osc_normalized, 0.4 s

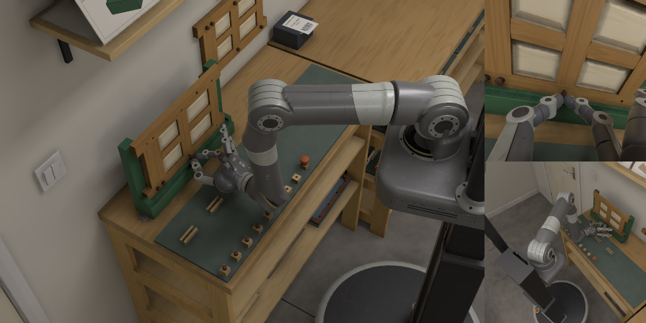R 702 -24 76, 93 -35 -13, -32 -93 19, 0, tips 0 -15 176, 30 124 158, 0 7 178, -30 124 157. Base. Camera 113 1133 1505, 24 -62 -75, -95 -31 -5

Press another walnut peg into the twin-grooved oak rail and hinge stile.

[0.055, -0.020, -0.002, 0.000, 0.000, 0.000, 1.00, 0.000, 0.015, -0.006, 0.000, -0.019, 0.008, 0.000, -0.028, -0.012, 0.000, -0.015, 0.020, -0.002, 0.000, 0.001]
